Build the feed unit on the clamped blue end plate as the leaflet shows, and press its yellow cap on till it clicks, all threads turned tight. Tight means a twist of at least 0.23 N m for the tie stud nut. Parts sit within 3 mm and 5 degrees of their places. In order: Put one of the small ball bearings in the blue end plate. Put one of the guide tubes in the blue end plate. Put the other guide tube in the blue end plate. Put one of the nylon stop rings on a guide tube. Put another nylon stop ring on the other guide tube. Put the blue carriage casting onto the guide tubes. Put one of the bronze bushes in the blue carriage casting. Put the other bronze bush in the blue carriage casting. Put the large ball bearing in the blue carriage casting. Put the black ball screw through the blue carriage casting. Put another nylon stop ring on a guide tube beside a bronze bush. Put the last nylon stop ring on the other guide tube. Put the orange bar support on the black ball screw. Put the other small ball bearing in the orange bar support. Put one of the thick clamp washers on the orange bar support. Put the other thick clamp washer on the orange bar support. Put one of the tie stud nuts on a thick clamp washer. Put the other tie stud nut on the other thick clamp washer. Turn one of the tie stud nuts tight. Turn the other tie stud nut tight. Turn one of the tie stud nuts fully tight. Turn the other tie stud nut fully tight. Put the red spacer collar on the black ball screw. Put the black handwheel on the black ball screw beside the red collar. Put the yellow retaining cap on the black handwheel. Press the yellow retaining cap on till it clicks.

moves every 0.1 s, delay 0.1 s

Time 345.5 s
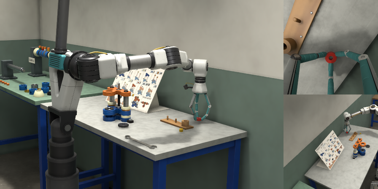C512 R581654829500600501581500559029t500480699i518511699m482511699e533562752

R442467509
R439468510
R439469511e496473494
R438469511499499501500e494473498
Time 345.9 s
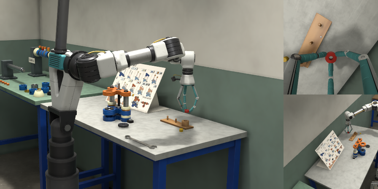C512 R565644831500600501581499559029t500480699i518511699m482511699e534551746

R438469510e492474502
R438469510e491475502
R438469510i489495497m509493497
R438470510
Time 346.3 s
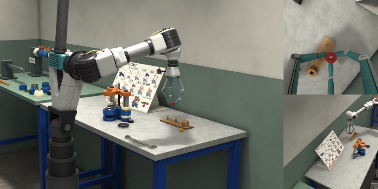C512 R543633835500600500580500560029t500480699i518511699m482511699e531541746

R438470511
R438469511
R438469511e484476511
R439469510e483477513
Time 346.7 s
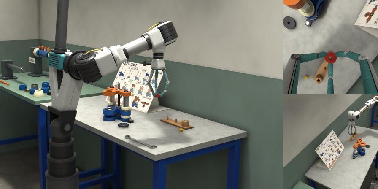C512 R522623838500600500580500560028t500480699i517511699m481510699e527533748

R439470510e482478514
R438469511500499500500i491493497m511495497e481479515
R438470511
R438470511
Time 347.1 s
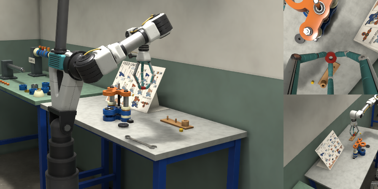C512 R502613842500600500580500560028t500480699i518511699m482511699e521525753

R438470511
R440474510
R443481509e476485519
R452492508i489495496m509494497
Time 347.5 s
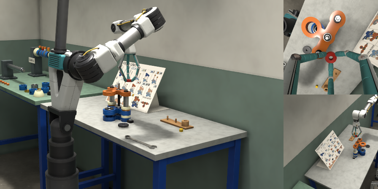C512 R482604845500600500579500561028t500480699i518510699m482511699e513518759

R465502506
R479507504
hold
hold
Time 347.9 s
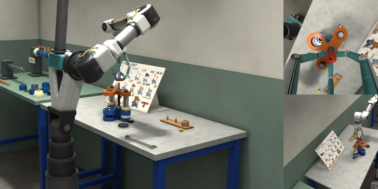C512 R471604847500600500580500561028t500480699i517511699m481510699e507516764

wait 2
R499500500
Ri491494497m510494497
R499501500
hold
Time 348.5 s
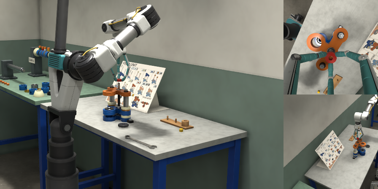C512 R470605847500600500579500561028t500480699i517511699m482510699e507516764

hold
hold
R497504501
R496509501
R496517501
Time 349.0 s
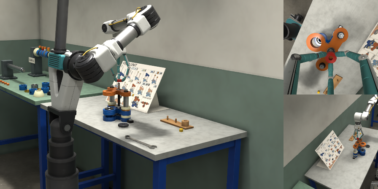C512 R470606847500600500579500561028t500480699i518511699m482510699e507516765

R497523501
R498524501
R499522501e502508505
R498514500
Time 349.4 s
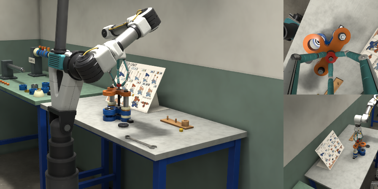C512 R470613848500600500580500561028t500480699i518511699m482510699e508519767

R498507500
hold
hold
hold
Rt500504499i495497499m505497499
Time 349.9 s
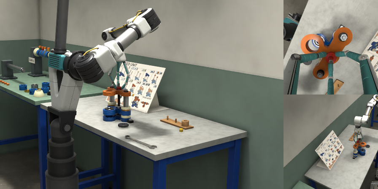C512 R470616848500600500580500561028t500480699i518511699m482510699e508520767

R499500500t500499500i500500501m500500501
Ri501500500m499500500
R499497500t500498500i501500499m499501499
R498487499t500498500i502501499m498501499
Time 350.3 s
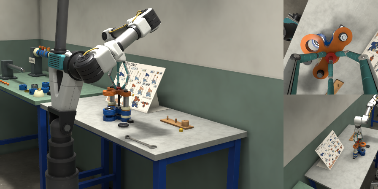C512 R470616848500600500579500561031t500479699i519512700m480511700e508520767

R499475498t500497500i502501500m498501500
R500460491t500491500i507504500m493504500
R502450482t500486500i512507500m488507500e501479475
R505453470t500486500i513507500m488507500
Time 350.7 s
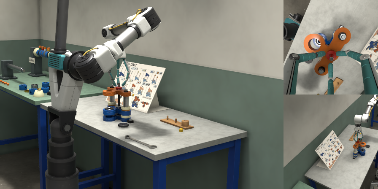C512 R470612847500600500579500561036t500476699i521513699m478512699e508518765

R506466460
R508489450
R510509445500501500500e521497454
R510523442i501500501e523502453
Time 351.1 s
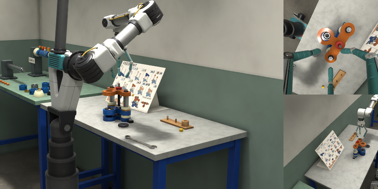C512 R473598835500600501579500561067t500460699i534520699m466520699e511511752

R510531443e522505454
R508539449
R507548457
R504556469
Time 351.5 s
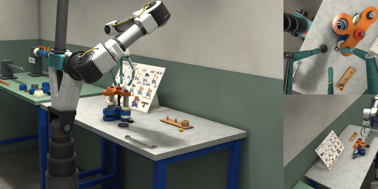C512 R477607816500600501580499560068t500460699i535520700m465520699e518512737

R502561480e515523502
R500565487
R499565490
R499562491
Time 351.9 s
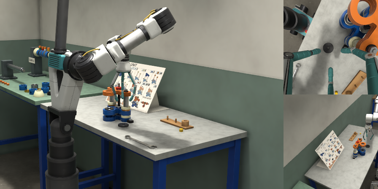C512 R478627807500600500580500560068t500460699i535520700m465520699e524519736

R499556492e512530514
R499544495e509524511
R499531496
R499516499
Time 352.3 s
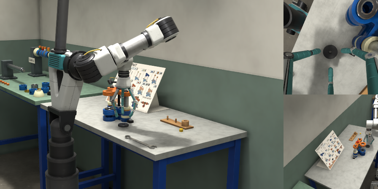C512 R479647804500600500580500560068t500460699i535520700m465520699e528529741

hold
R499501500500501500500
hold
hold
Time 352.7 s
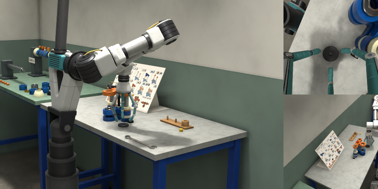C512 R479651804500600500580500560068t500460699i535520700m465520699e528531743

hold
hold
hold
R499498501
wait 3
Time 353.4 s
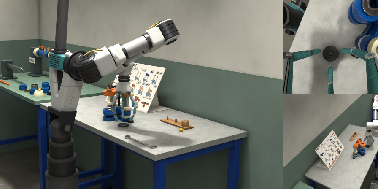C512 R479651804499600500581500559068t500460699i535520700m465520699e528531743

R499508499
R500517498
R500523498
R500521499
R499513500
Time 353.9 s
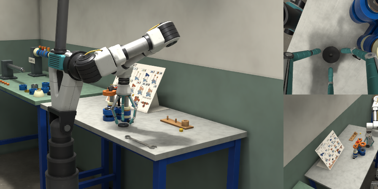C512 R479654804499600500581500559068t500460699i535520700m465520699e529535744

hold
hold
hold
Rt500502501i497499500m502499501
Rt500508501i492496500m507496501
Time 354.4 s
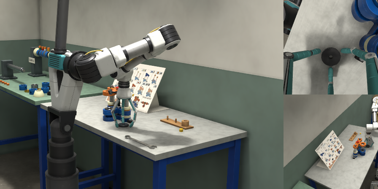C512 R479659804500600500581500559068t500460699i535520700m465520699e530537745

Rt500501500i497499499m502499500
Rt500507498i491495498m508495498
Rt500505500i497498500m504498500
Rt500504500i497498500
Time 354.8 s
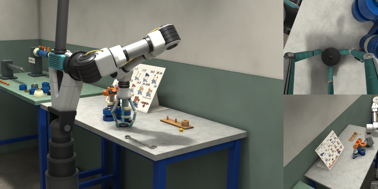C512 R479659804499600500581500559056t500465699i529517699m470517699e530537745

Rt500501500i498498500m502499500
Rt500504499i491495498m508495498
Rt500509497i486492496m513492496
Rt500510497
R499498500t500510498
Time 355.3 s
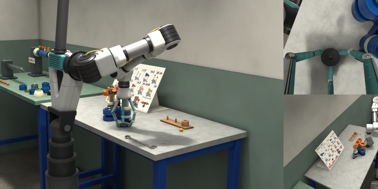C512 R479659804499600500581500559050t500467699i527516699m473515699e530537745

R499488500
R499475502t500509499i487492497m513493497e496483491
R498458505e492472487
R497446507e489465484
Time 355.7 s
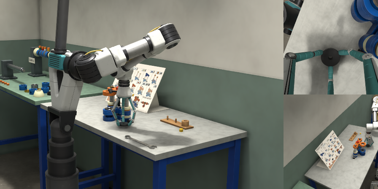C512 R479656804499600500581500559049t500468699i526516699m473515699e530535744

R497437510
R497434511
R496433512
R495434515
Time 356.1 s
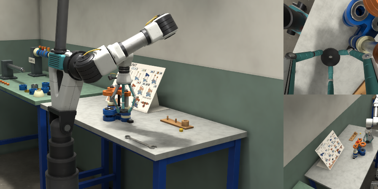C512 R479637807500600501581500559049t500468699i527516699m474515699e526523739

R494438524499499500500e484476500
R492444534
R489452545
R487459552
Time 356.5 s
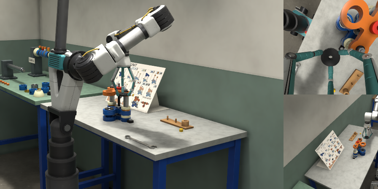C512 R478616813499600500580500560049t500468699i527516699m474515699e520515738

R487466557
R487471559e478498543
R487482558501499500500e478502544
R488494552
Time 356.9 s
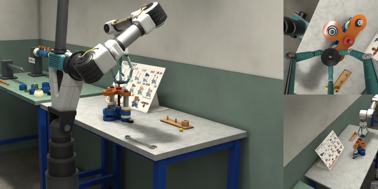C512 R474604831499600499580501560049t500468699i527516699m474515699e513513751

R491505539
R494510525
R497509512
hold
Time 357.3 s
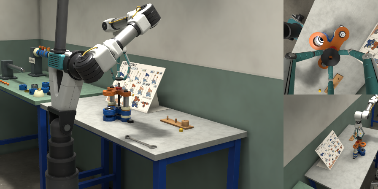C512 R471604846499600500580501561049t500468699i527516699m474515699e507515763

hold
hold
hold
R498503501
R497507501
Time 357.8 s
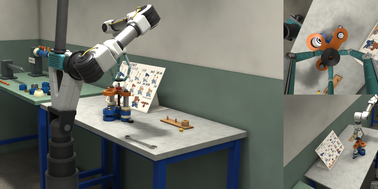C512 R471605847499600500580500561049t500468699i527516699m474515699e507516764

R497513501
R498516501
R498516501
R499514500
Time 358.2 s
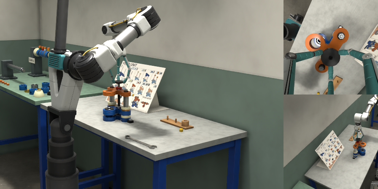C512 R470609848499600500580500561049t500468699i527516699m474515699e508517765

R498509500
hold
hold
hold
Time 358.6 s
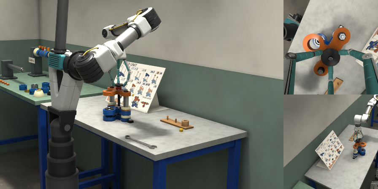C512 R470612848499600500580500561049t500468699i527516699m474515699e508519766

hold
R499500500t500504499i494496498m506496498
Rt500501500i500500501m500500501
Rt500499500i501500500m499501500
R500497500t500498500i501501500m499501500
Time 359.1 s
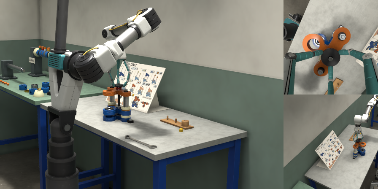C512 R470613848499600500580500561052t500467699i528517700m472516700e508519766

R504488496t500498500i501501499m498501499
R512480491t500497500i502501500m498501500e504491485
R526480479500500499500t500496500i504502500m495503500
R540488469i504502500
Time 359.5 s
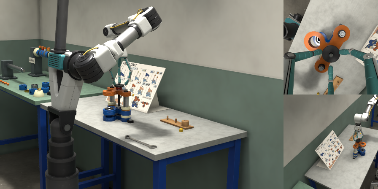C512 R473609846499600500580500561057t500464699i530518699m470517699e509518764

R550503462
R553516459e531511455
R552525459e530515456
R551529460e527516457
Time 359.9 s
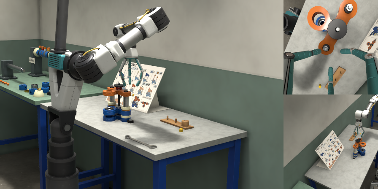C512 R489610834500600501580500561064t500462699i533520699m467519699e518518750

R550530461
R550531462
R551531461
R551531461499501499500e519523458
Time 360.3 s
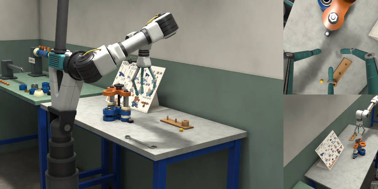C512 R507621821500600501579500561064t500462699i533520699m467519699e527524735

R551530461e516522458
R550530461e513521459
R550530461e512524460
R551530461e510524460
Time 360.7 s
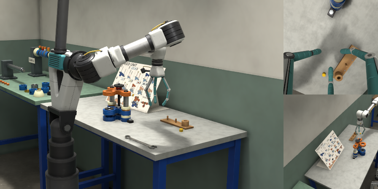C512 R525631807500600500580500560064t500462699i533520699m467519699e533531721

R551531461e508524462
R551531461e506523464
R548530463
R543528466
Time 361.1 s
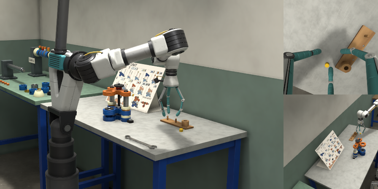C512 R543642794500600500580500560064t500462699i533520699m467519699e535539709

R534523474
R523517482
R512510490
hold
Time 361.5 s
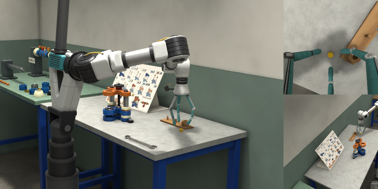C512 R554650786500600500580500560064t500462699i533520699m467519699e537546701

hold
hold
hold
R499508501t500505500i496497500m504497500
R500517500t500510500i491494500m509495500
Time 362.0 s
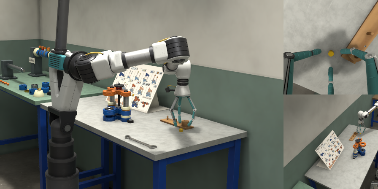C512 R555651785500600500580500560064t500462699i533520699m467519699e537546700

R500522500t500511500i490494500m510494500
R500519500t500505500i496498500m504498500e504521498
R499512500t500504499i495497499m505497499e503516498
Rt500501500i499499500m501499500e502512498
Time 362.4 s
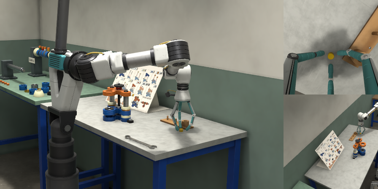C512 R555657785500600500580500560042t500473699i524514699m476514699e538550701

Rt500499500i500500501m500500501
Rt500503500i496498499m505498499
Rt500501500i499499500m501499500
Ri498499499m502499499
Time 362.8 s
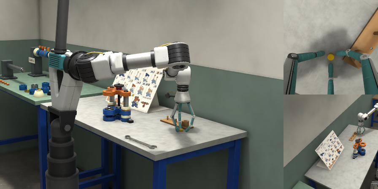C512 R555659785500600500580500560036t500475699i521512699m480512699e538553701

Rt500500501i501500501m500500501
Rt500506501i495497501m505497501
Rt500511501i491495501m509495501
Rt500512500i490494500m509495500
Rt500505498i495497498m506497498
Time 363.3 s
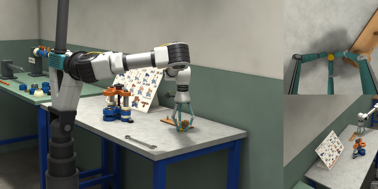C512 R555659785500600500580500560020t500483700i514508700m486508700e538553701

Rt500508497i490494496m510494496
R498497501t500511496i486492494m514491494
R495489503m513492495
R490479507
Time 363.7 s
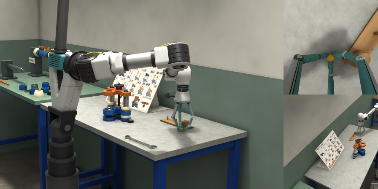C512 R555659785500600500580500560014t500486699i512507699m489507699e538553701

R479469515
R468463523
R458462530e497478521
R453464534
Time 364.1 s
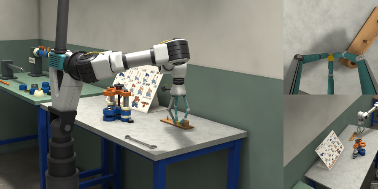C512 R550651789501600500580500560014t500486699i512507699m489507699e538549702

R451465536
R451465536
R450465536e494478532
R450466535e492477534
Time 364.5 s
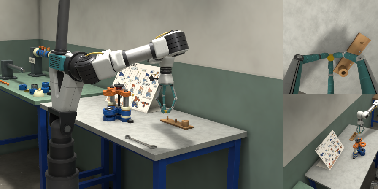C512 R532637802501600500580499560014t500487699i512507699m489507699e536541712

R450466536e490477536
R451466536i488491495e488478537
R451466536
R451466536
